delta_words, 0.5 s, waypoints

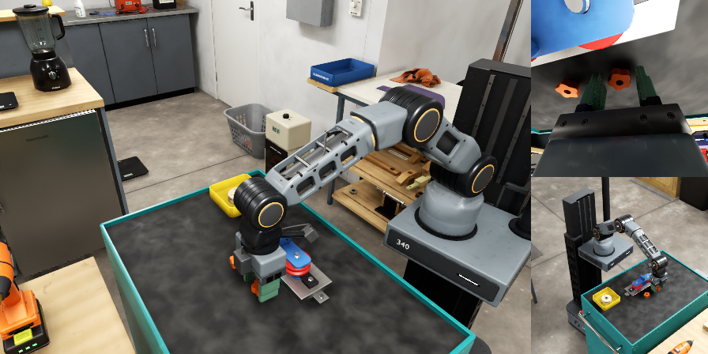R -8 570 517, 0 100 -1, 52 -1 -86, 48. Base. Camera 598, 0 54 84, 100 0 0

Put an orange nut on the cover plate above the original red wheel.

R down 8 tipaway 0 close 46 B500500500
